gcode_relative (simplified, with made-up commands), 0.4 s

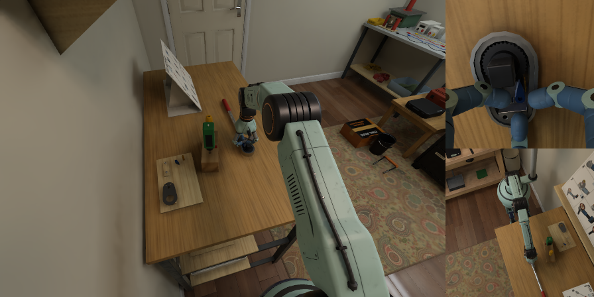R 643 -78 25, -1 2 -100, 59 81 1, 21, tips 0 -19 133, 16 9 132, -16 9 133. Base. Head -16 48. Camera 46 189 702, 64 -18 -74, -27 -96 0

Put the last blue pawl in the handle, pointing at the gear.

G91 G1 X-0.1 Y0.0 Z10.5 A0.0 B0.0 C0.0 S22.8
M100 (thumb) 0.0 -1.1 0.0
M100 (index) 1.9 1.0 0.1
M100 (middle) -0.5 1.4 0.1
